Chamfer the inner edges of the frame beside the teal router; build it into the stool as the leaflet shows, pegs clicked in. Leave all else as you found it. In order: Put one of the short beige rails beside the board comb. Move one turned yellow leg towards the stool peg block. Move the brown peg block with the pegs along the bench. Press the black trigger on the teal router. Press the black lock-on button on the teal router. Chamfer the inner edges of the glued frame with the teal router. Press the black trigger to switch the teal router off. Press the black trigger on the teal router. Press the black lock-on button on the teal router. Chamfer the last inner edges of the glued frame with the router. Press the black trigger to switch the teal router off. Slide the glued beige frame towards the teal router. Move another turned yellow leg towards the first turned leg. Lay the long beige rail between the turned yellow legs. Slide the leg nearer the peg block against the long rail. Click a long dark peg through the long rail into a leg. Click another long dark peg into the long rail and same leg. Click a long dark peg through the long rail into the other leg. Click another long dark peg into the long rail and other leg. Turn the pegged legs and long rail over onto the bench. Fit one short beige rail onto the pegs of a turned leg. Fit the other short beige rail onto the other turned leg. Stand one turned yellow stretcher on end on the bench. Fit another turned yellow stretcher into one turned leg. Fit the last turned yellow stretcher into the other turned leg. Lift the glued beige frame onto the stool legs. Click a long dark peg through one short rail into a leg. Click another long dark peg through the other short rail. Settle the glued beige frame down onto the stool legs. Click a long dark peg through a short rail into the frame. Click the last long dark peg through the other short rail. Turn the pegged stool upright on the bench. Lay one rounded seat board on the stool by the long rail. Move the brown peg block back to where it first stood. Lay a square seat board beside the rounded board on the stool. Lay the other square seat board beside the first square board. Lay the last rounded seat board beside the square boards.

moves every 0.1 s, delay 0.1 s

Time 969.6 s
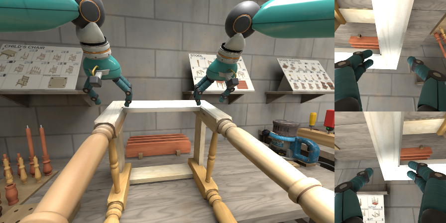C509 R541503363491579561401500487075t500454646i512545647m488545647e609469290 L457504350491579561401500486074t500546646i512455647m488455647e411480265 E485508

R501517503 L499517497
R500514501 L499514499
R500515500 L500514499
R500514500 L501515499
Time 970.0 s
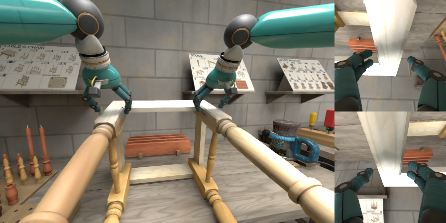C509 R541510364492579561401500486075t500454646i512545647m488545647e609472290 L456511349491579561401500486074t500546646i512455647m488455647e409484263 E485508

R500512500 L500513500
R500510500 L500509500
L500505500
hold
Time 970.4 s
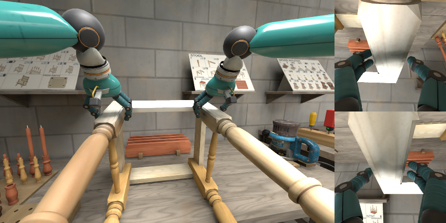C509 R541515364492579561401501486075t500454646i512545647m488545647e610474290 L457516349491579561401500486074t500546646i512455647m488455647e409487263 E485508

hold
hold
Rt500504500i500495500m500495500 Lt500495500i500505500m500505500
hold
Rt500505500i500495500 Li500505500m500505500
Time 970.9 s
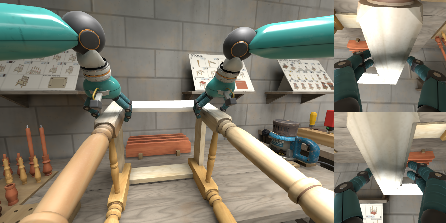C509 R541515364492579561401501486071t500456646i512543647m488543647e610475290 L457517349491579561401500486070t500544646i512457647m488457647e409487263 E485508

Rt500505500i500495500m500495500 Lt500495500i500505500m500505500
Rt500505500i500495500m500495500 Lt500495500i500505500m500505500
Rt500505500i500495500m500495500 Lt500495500i500505500m500505500
Rt500505500i500495500m500495500 Lt500495500i500505500m500505500
